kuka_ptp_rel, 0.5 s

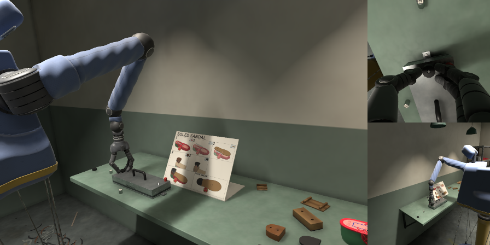R joints 109 3 -138 110 -41 4 -148, 629 45 71, 0 0 -100, 93 -36 0, 29, tips 0 -27 176, 15 23 177, -15 26 178. Torso joints 808. Base. Camera -291 -1168 620, 77 61 -20, 60 -79 -8

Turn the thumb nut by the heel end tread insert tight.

PTP_REL {A1 -0.31, A2 0.61, A3 0.76, A4 0.14, A5 -0.91, A6 -0.19, A7 -0.30}
GRIP(22.0)
SET_thumb({thumb_x 0.0, thumb_y 4.3, thumb_z -0.1})
SET_index({index_x 0.0, index_y -5.8, index_z 0.3})
SET_middle({middle_x 0.0, middle_y -3.9, middle_z 0.1})
